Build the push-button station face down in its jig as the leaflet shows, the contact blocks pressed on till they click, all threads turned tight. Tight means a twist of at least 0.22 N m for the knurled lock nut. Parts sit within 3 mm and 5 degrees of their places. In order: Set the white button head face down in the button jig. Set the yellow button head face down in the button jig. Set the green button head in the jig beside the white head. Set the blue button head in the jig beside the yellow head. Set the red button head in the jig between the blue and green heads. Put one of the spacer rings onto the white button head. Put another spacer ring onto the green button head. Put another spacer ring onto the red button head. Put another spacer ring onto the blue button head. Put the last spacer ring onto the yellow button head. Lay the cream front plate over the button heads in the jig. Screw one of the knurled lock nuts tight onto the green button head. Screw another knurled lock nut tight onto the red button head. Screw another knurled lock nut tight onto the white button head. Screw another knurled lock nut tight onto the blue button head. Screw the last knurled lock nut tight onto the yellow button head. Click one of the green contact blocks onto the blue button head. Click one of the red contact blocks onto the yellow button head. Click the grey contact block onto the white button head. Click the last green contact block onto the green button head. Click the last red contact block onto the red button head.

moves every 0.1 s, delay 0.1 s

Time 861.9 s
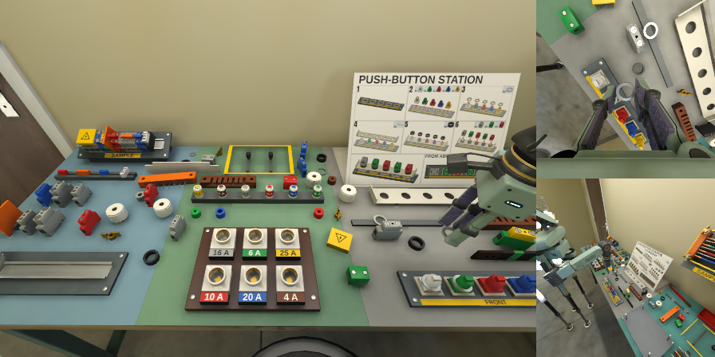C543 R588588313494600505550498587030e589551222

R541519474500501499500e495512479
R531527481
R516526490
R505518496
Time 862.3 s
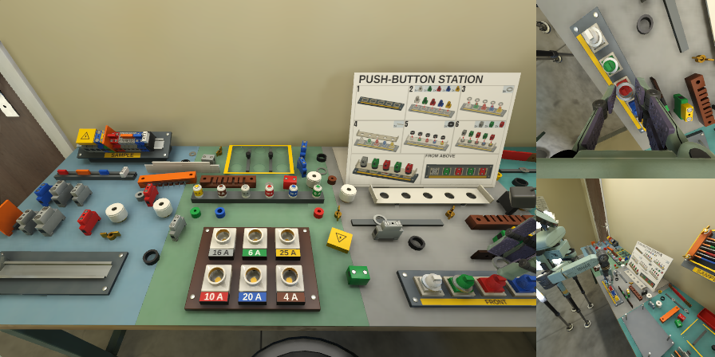C543 R606595301495600505551498586030e586554212

R500511500
R500505501
R500502501
hold
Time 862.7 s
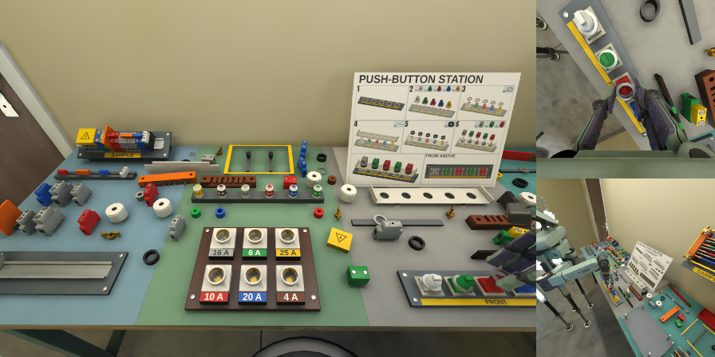C543 R607600300495600505551498586030e587557211

hold
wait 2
R500504499500500500505
R500508498
R500511499
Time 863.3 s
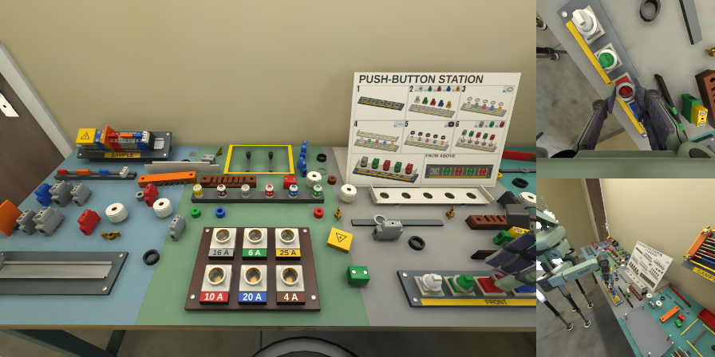C543 R607601300495600505551498586030e587557211

R500512500
R500512500
R500510499
R500506499
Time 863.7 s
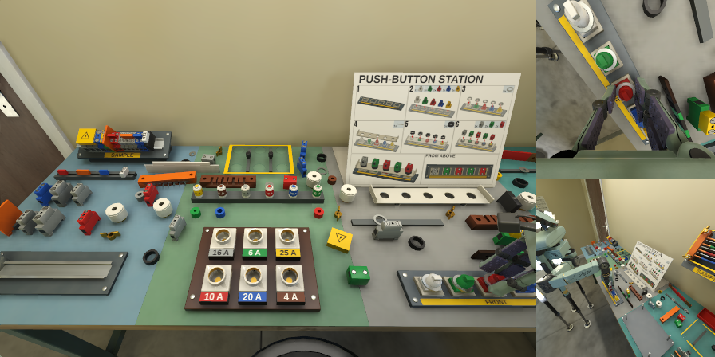C543 R607606300495600505551498586030e587560210

R500502500
hold
hold
R500500500500500500510
R500500500500500500508
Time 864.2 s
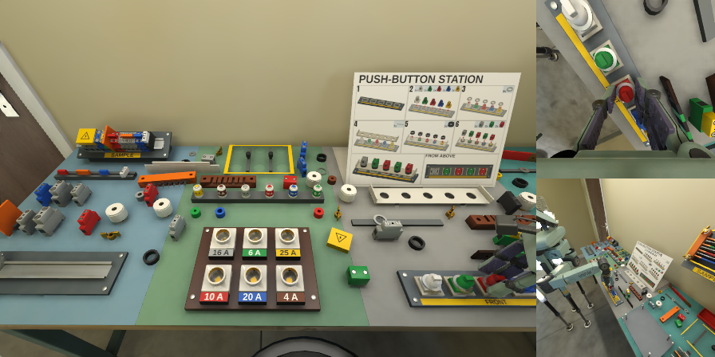C543 R607607299495600505551498586030e587560210

hold
hold
R500497500
R500492500
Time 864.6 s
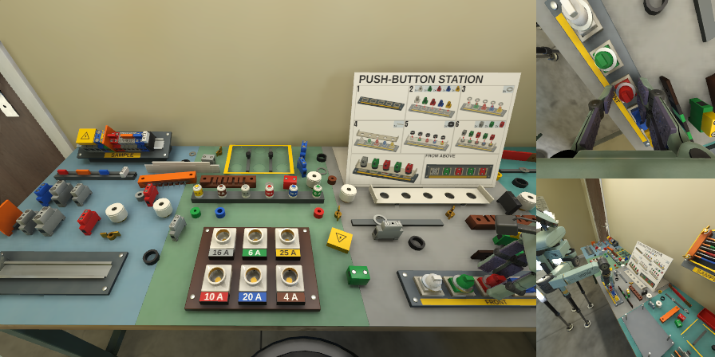C543 R607607299495600505551498586038e587560210

R501481499
R502468498
R501459499500501500500
R499458501500502500500
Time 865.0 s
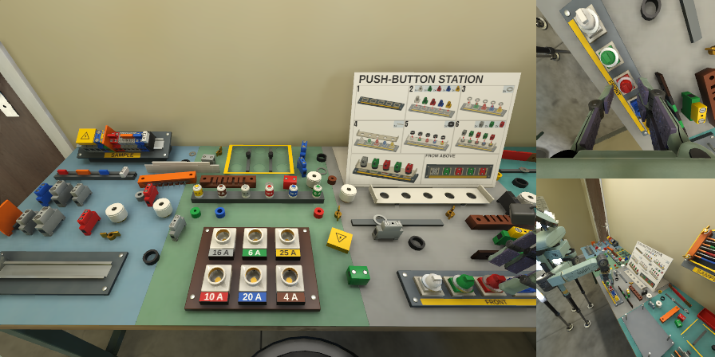C543 R608597299495600505551498586038e586557211

R492466509499507500505
R481480520499514500500
R470493532499520499500
R463500540498525499500
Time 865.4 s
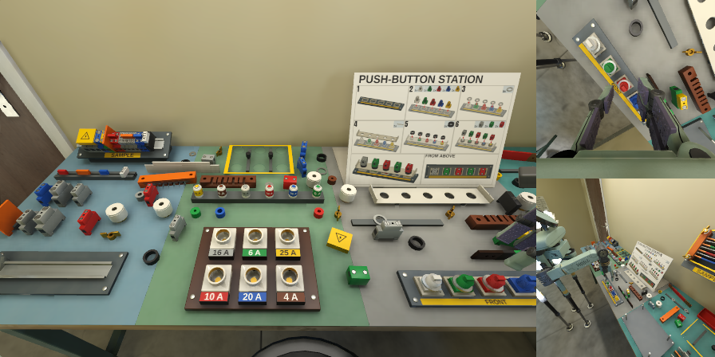C543 R603586304496600505562498578038e586548215

R458502545498529499500
R458503545498530499500e507488543
R456505546498531500500e508495548
R457508546498530500500e509502552
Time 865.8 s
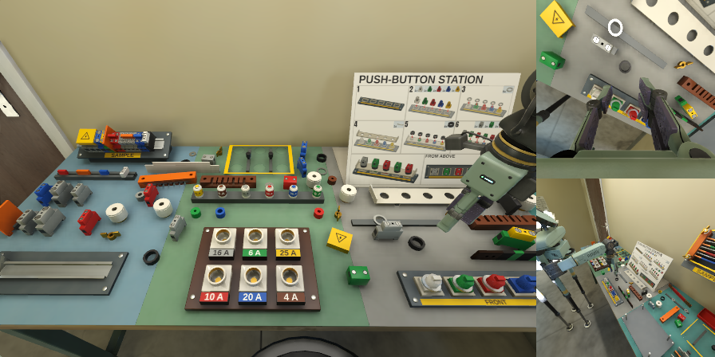C543 R586587322500600503588499548043e587540229

R461513542498528500500e504500549
R468518534499523500500e505509541
R479521522500515500500e506516528
R488520512500508501500e506516516
